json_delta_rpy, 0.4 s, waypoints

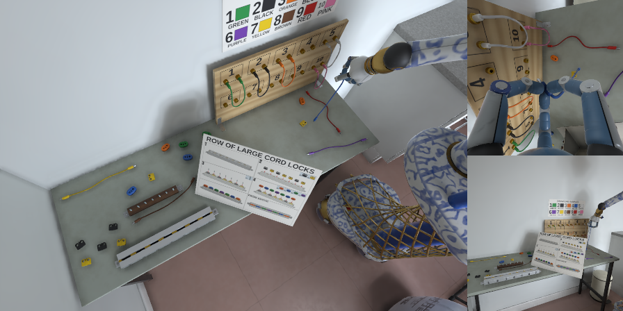R 489 361 291, 51 3 -86, -82 33 -47, 8, tips 0 -11 132, 11 5 132, -11 5 132. Base. Camera -21 986 1016, 38 -16 -91, -29 -96 4

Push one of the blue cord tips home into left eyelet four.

{"arm": {"position": {"x": 62.6, "y": 56.6, "z": 9.4}, "rotation": {"roll": -18.5, "pitch": -5.8, "yaw": 26.7}, "grip": 0.00, "thumb": {"thumb_x": 0.0, "thumb_y": 0.3, "thumb_z": -0.1}, "index": {"index_x": -11.1, "index_y": -2.1, "index_z": -7.9}, "middle": {"middle_x": 10.8, "middle_y": -1.4, "middle_z": -7.1}}, "base": {"forward": 0.0, "left": -0.2, "turn_left": 0.0}}
